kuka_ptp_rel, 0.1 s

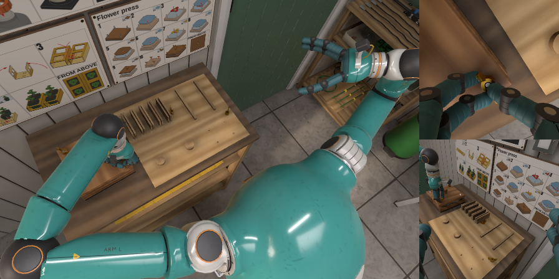R joints 48 86 63 137 -61 81 -68, 317 -217 390, 66 67 -34, 74 -65 15, 126, tips 0 -75 146, 12 74 147, -12 74 147. L joints 131 95 -94 123 -77 84 -75, 439 297 87, 3 3 -100, -63 -78 -4, 0, tips 0 7 142, 12 -17 149, -12 -3 143. Torso joints 350. Base. Camera 83 292 892, 32 -31 -89, -54 -84 10

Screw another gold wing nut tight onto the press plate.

L: PTP_REL {A1 -0.21, A2 0.05, A3 0.23, A4 -0.01, A5 -0.01, A6 0.01, A7 -2.28}
